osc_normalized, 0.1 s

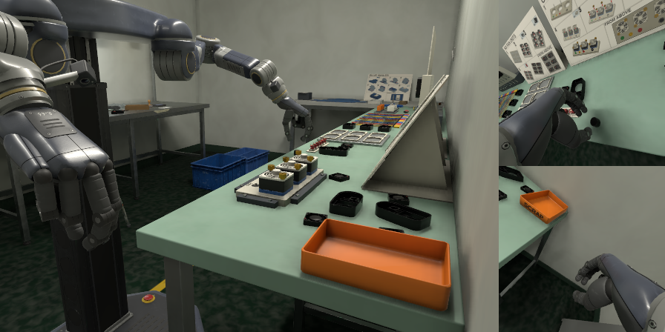R 453 -406 97, 0 0 -100, 100 0 0, 17, tips 15 30 125, 24 63 125, 7 63 125, -10 40 66, -21 39 60. L 382 453 61, 0 0 -100, -86 -50 0, 29, tips 15 -25 124, 23 -69 125, 7 -69 125, -10 -40 66, -22 -39 60. Base. Camera 777 -634 267, -45 85 -26, 88 47 0

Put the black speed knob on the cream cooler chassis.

[0.000, 0.000, 0.000, 0.000, 0.000, 0.000, 0.64, 0.000, 0.000, 0.000, 0.000, 0.000, 0.000, 0.000, 0.000, 0.000, 0.000, 0.000, 0.000, 0.000, 0.000, 0.000, 0.006, -0.007, -0.059, 0.012, -0.005, -0.015, 0.40, 0.000, 0.000, 0.000, 0.000, 0.000, 0.000, 0.000, 0.000, 0.000, 0.000, 0.000, 0.000, 0.000, 0.000, 0.000, 0.000, 0.000, 0.000]
